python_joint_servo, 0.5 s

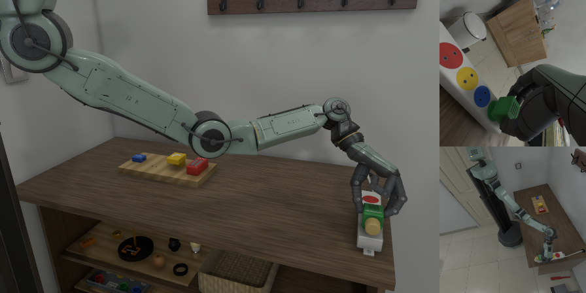R joints 2 50 50 -42 -83 25, 791 -178 885, -31 -38 -87, 78 -62 -1, 39, tips 21 27 148, 31 85 150, 9 85 149, -14 51 68. Torso joints 596. Base. Camera 223 -778 1347, 26 90 -36, 96 -29 -3
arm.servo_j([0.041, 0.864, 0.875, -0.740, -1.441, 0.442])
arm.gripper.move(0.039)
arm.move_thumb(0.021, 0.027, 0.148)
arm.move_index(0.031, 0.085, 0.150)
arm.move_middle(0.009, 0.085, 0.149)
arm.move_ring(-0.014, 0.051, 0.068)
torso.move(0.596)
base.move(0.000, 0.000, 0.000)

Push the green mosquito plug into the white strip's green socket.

arm.servo_j([0.042, 0.865, 0.843, -0.742, -1.418, 0.462])
arm.gripper.move(0.024)
arm.move_thumb(0.026, 0.070, 0.132)
arm.move_index(0.028, 0.062, 0.143)
arm.move_middle(0.007, 0.064, 0.141)
